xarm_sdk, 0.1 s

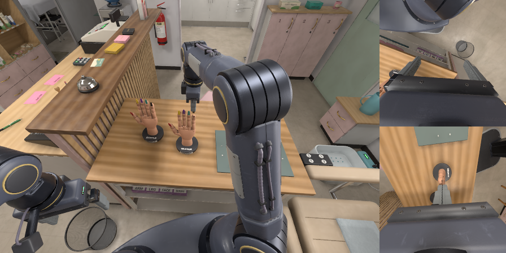R 515 -170 283, 0 0 -100, -94 35 0, 1. L 221 214 292, 0 0 -100, 0 100 0, 110. Camera 46 -21 738, 63 -18 -76, -27 -96 0
right.set_servo_cartesian([514.8, -169.7, 283.1, -179.9, -0.1, -110.4])
right.set_gripper_position(5)
left.set_servo_cartesian([220.9, 214.2, 291.6, -180.0, -0.1, -180.0])
left.set_gripper_position(850)

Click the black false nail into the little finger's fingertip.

right.set_servo_cartesian([514.7, -170.3, 277.9, -179.9, -0.1, -111.2])
right.set_gripper_position(0)
left.set_servo_cartesian([220.6, 214.2, 291.6, -180.0, -0.1, -180.0])
